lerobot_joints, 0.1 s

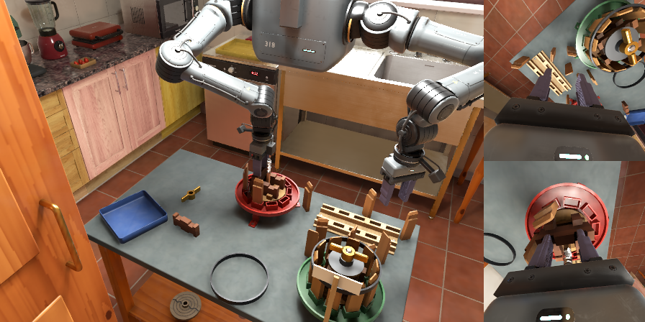R joints 77 5 -122 117 -65 -26 109, 223 -25 968, 0 0 -100, -100 -2 0, 48. L joints 45 84 -56 123 -83 -9 -8, 330 420 1101, 0 0 -100, 71 -71 0, 48. Torso joints 774. Base. Camera 1162 419 1731, -71 -40 -58, -49 87 0
{"right_j1.pos": 77.3, "right_j2.pos": 4.6, "right_j3.pos": -122.1, "right_j4.pos": 117.5, "right_j5.pos": -65.3, "right_j6.pos": -26.2, "right_j7.pos": 109.5, "right_grip.pos": 51, "left_j1.pos": 45.4, "left_j2.pos": 83.6, "left_j3.pos": -56.2, "left_j4.pos": 122.5, "left_j5.pos": -83.2, "left_j6.pos": -9.4, "left_j7.pos": -8.2, "left_grip.pos": 51, "t1.pos": 773.9, "forward.pos": 0.0, "left.pos": 0.0, "turn_left.pos": 0.0}

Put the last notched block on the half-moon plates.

{"right_j1.pos": 77.4, "right_j2.pos": 4.6, "right_j3.pos": -122.0, "right_j4.pos": 117.6, "right_j5.pos": -65.4, "right_j6.pos": -26.2, "right_j7.pos": 109.6, "right_grip.pos": 51, "left_j1.pos": 45.4, "left_j2.pos": 83.6, "left_j3.pos": -56.2, "left_j4.pos": 122.5, "left_j5.pos": -83.2, "left_j6.pos": -9.4, "left_j7.pos": -8.2, "left_grip.pos": 51, "t1.pos": 773.9, "forward.pos": 0.0, "left.pos": 0.0, "turn_left.pos": 0.0}
